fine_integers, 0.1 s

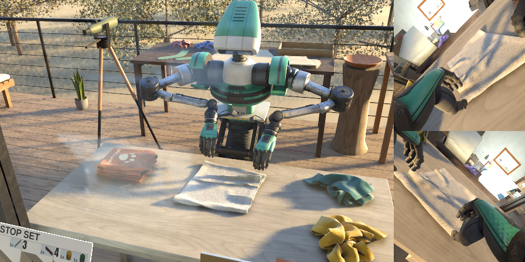R 423 -38 869, 16 3 -99, 98 14 16, 34, tips 15 22 124, 21 71 125, 4 71 125, -12 72 122, -27 74 109. L 459 186 862, 13 -3 -99, -96 23 -14, 34, tips 15 -23 124, 21 -71 125, 4 -72 125, -13 -72 122, -27 -74 109. Base. Camera 1860 401 1733, -84 -30 -45, -32 95 -4
42335,-3762,86923,19836,22947,1863,3358,1487,2250,12414,2067,7109,12512,420,7106,12540,-1243,7194,12172,-2708,7422,10874,45859,18599,86174,-18986,23938,-1672,3364,1472,-2268,12407,2083,-7093,12500,427,-7171,12495,-1271,-7163,12183,-2737,-7388,10902,0,0,0

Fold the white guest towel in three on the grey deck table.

42350,-3858,84790,19834,22945,1867,3364,1512,2254,12424,2065,7126,12515,423,7101,12544,-1246,7186,12176,-2714,7404,10874,45774,18504,84141,-18981,23930,-1681,3394,1476,-2247,12409,2079,-7118,12495,425,-7119,12497,-1268,-7169,12179,-2741,-7338,10919,-5,0,0
